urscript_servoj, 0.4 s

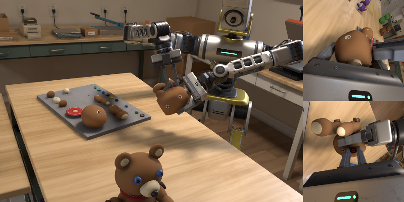R joints 104 50 -85 92 -73 80 -150, 510 -182 217, 23 39 -89, -28 90 32, 20. L joints 109 6 -116 86 -112 15 84, 528 -169 156, 44 -74 -52, -56 -67 48, 98. Torso joints 357. Base. Camera 1607 17 625, -89 -22 -40, -28 96 8
servoj([1.8228, 0.8774, -1.4858, 1.6066, -1.2695, 1.3948, -2.6238]) # right
rq_move(210) # right
servoj([1.9054, 0.1063, -2.0192, 1.5072, -1.9626, 0.2656, 1.4743]) # left
rq_move(28) # left
set_torso([0.357])
set_base([0.000, 0.000, 0.0000])

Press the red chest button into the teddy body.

servoj([1.8262, 0.8795, -1.4832, 1.6063, -1.2668, 1.4005, -2.6243]) # right
rq_move(186) # right
servoj([1.8988, 0.1142, -2.0168, 1.5100, -1.9759, 0.2650, 1.4792]) # left
rq_move(51) # left
set_base([0.000, 0.000, 0.0002])
